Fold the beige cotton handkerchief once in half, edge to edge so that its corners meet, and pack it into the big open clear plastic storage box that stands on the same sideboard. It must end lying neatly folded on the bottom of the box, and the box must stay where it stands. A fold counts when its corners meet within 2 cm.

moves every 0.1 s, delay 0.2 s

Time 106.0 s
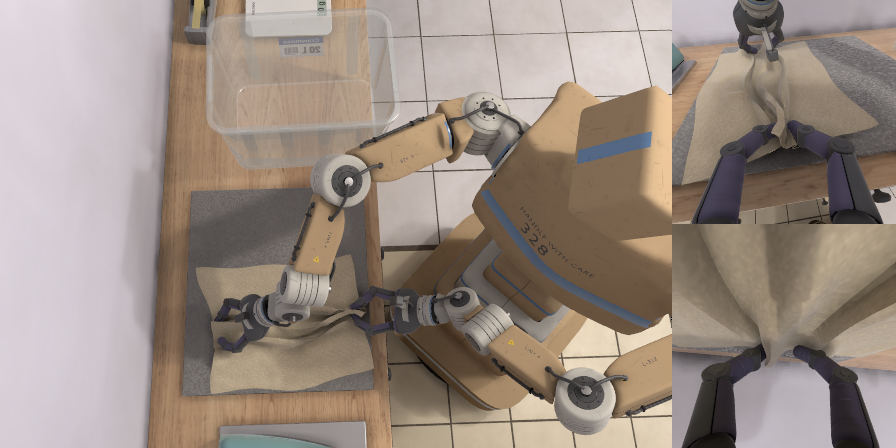C572 R438823295431572486521501402026t500476646i500518646e501747351 L509818305412547507508501600000t500511644i500494643e603761256

hold
R502502500 Lt500487494i500515493
R502502501500499499500t500499500i500505501
R502502502501499499500t500497500i500508501
R502502503t500495500i500509501
R502501504t500493500i500512501
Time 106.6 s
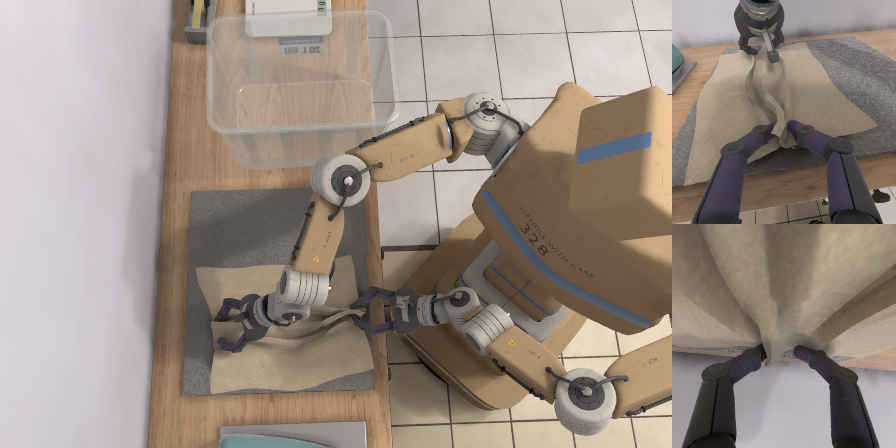C572 R438823295432572486522502402026t500477646i500519645e501746351 L509818305412547507508501600000t500511645i500494643e603761256

Rt500493501i500512502
R503502503t500493500i500514502
Rt500496500i500514502
R502502502t500496500i500515502
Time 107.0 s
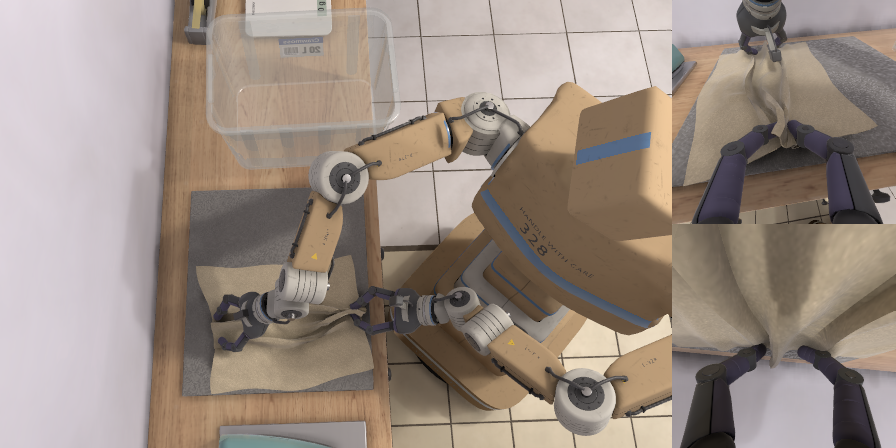C572 R438823296432572486522502402039t500469646i500525645e500746353 L509818305412547507508501600000t500511645i500494643e603761256

R502502502t500499500i500515502 L501499500
R502502502t500499500i500516501
R502502502i500516501
R502502502t500497500i500516501
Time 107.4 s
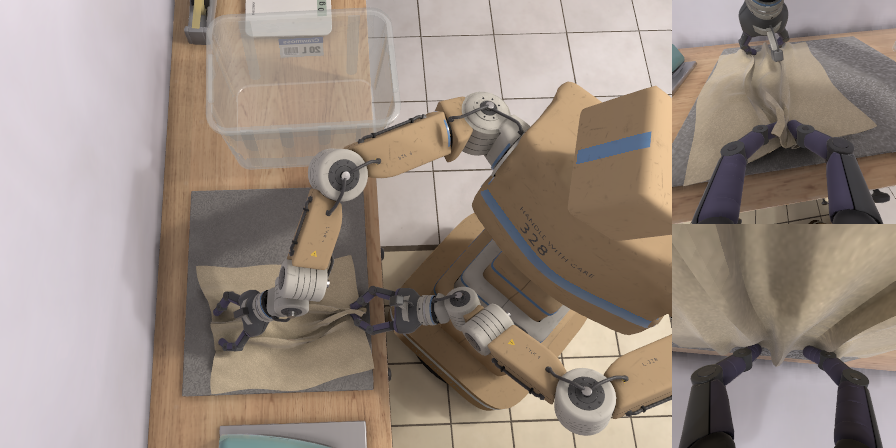C572 R438822298432572486522501402051t500465646i500533646e500746354 L509818305412547507508501600000t500511645i500494643e603761256

R503502502i500514501
R503502502501500500500t500496500i500514501
R502502502t500498500
R502502502t500497500i500512500
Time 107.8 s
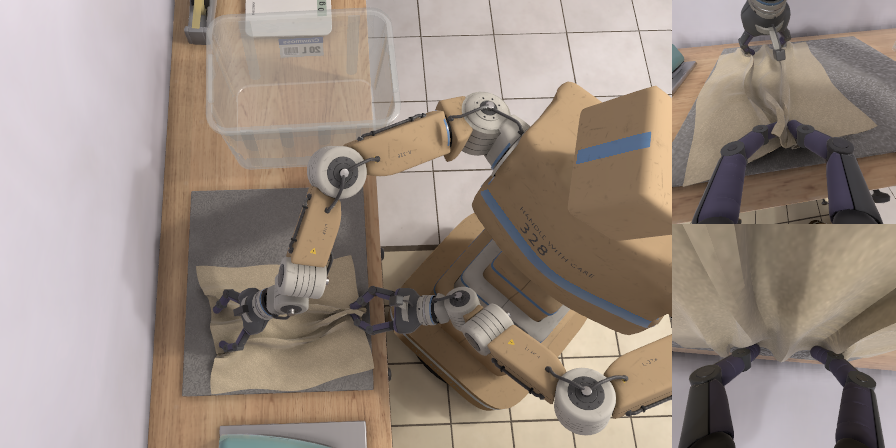C572 R438822298432572486522501402061t500463646i500541646e499746355 L509818305412547507508501600000t500511645i500494643e603761256

R502502502i500510500
R502502502t500496500i500510500
R502502502i500508500
R502502502t500496500i500508500
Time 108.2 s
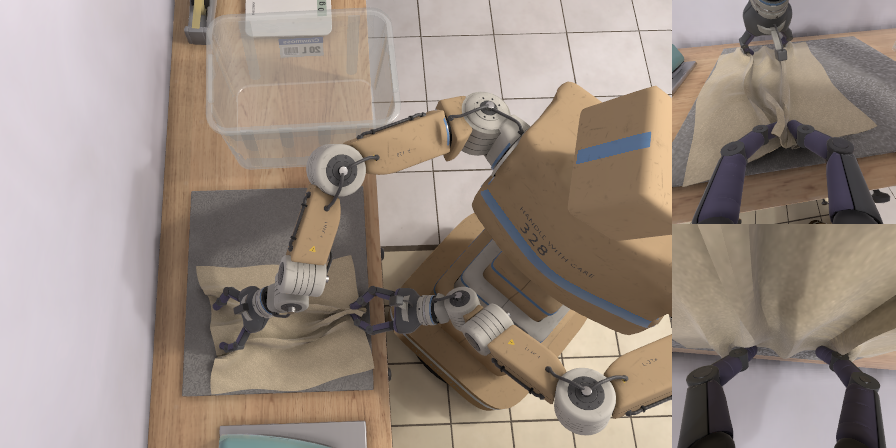C572 R437822299432572486521501402070t500460646i500546646e499746356 L509818305412547507508501600000t500511645i500494643e603761256

R503502502t500498500
R503501502t500497500i500508500
R503501502i500506501
R502502503t500496500i500507500
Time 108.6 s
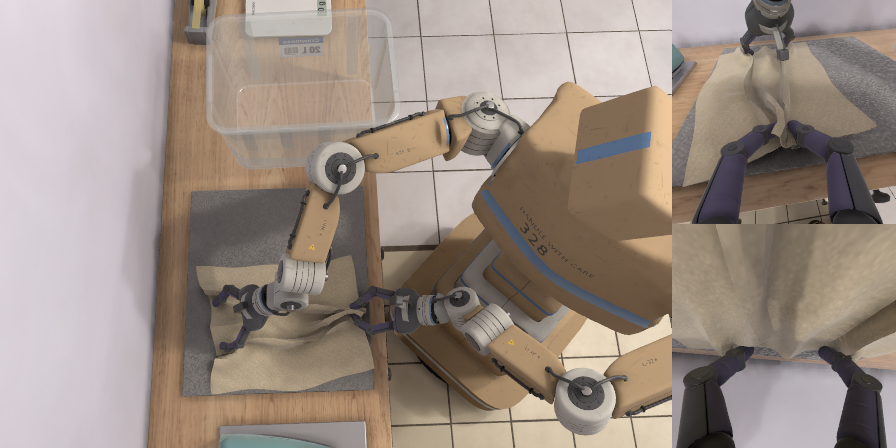C572 R437822300432572485521500402077t500456646i500549646e499745357 L509818305412547507508501600000t500511645i500494643e603761256

Ri500505500
R502501502t500501500i500503500
Rt500507500i500491501
Rt500514499i500479500
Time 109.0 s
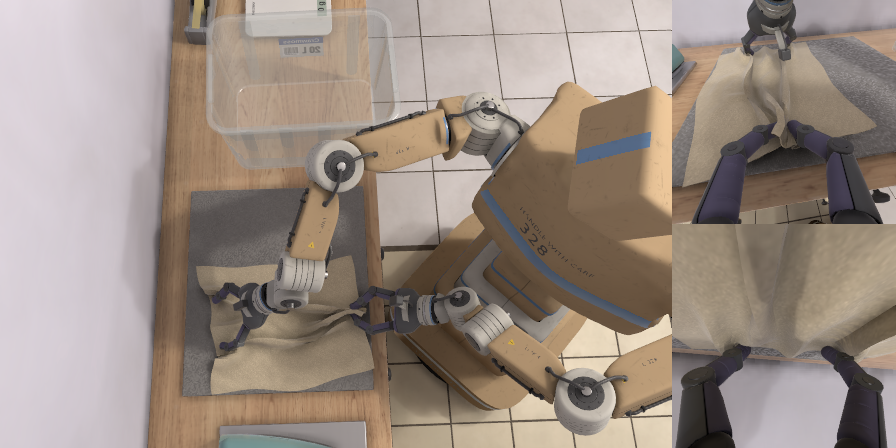C572 R437822301432572485521500402084t500453646i500553646e498745357 L509818305412547507508501600000t500511645i500494643e603761256

Rt500519498i500468497
Rt500517497i500470496
Rt500513498
Rt500509499i500491499
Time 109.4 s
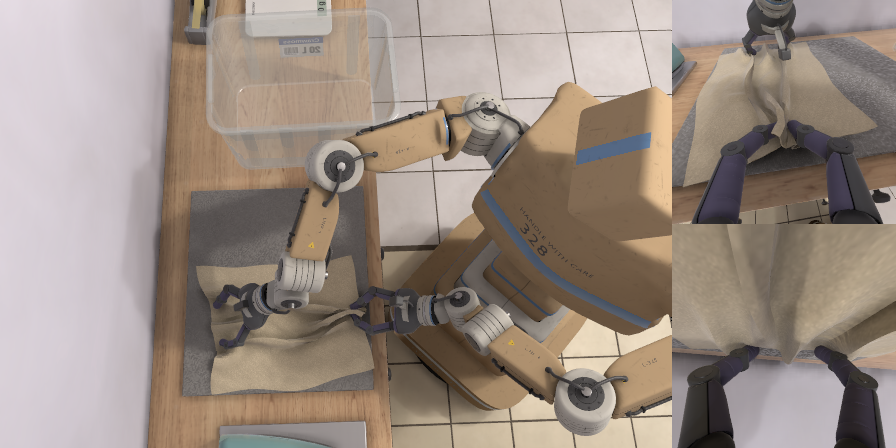C572 R437823301432572485522501402039t500472644i500527645e499745357 L509818305412547507508501600000t500511645i500494643e603761256

R502500501t500503502i500501502
Rt500498502i500508503
Rt500498502i500507503
Ri500505502
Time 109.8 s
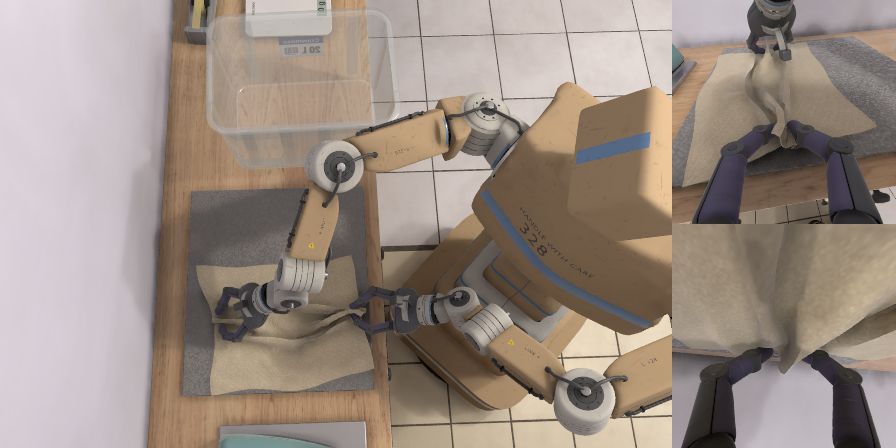C572 R437823301432572486522502402024t500480644i500520644e499745357 L509818305412547507508501600000t500511645i500494643e603761256

hold
R501498500500500500500t500501500i500501501
R501496500t500506499i500494499
R502494500t500512497i500485496
R502492501t500511497
R502492500t500489502i500509503
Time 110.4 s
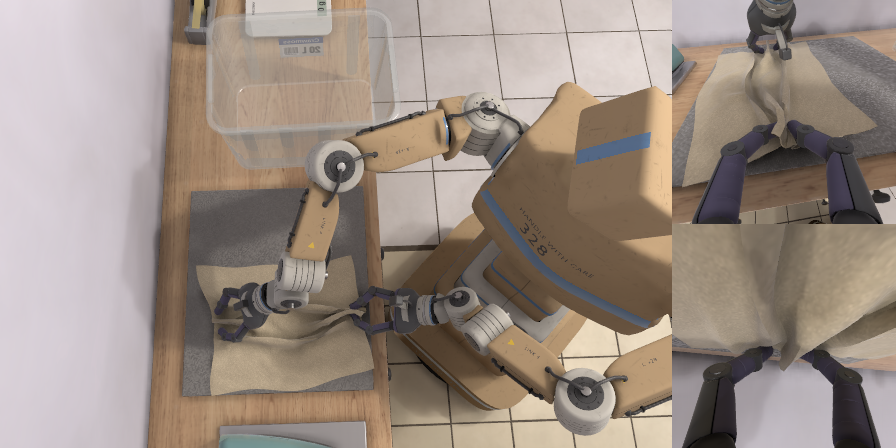C572 R437822301432572486522502402021t500482645i500520645e499745357 L509818305412547507508501600000t500511645i500494643e603761256

R502495497500501500500
R502498493t500489502i500512503
R502500492500501500500t500493501i500508501
R502500492t500496500
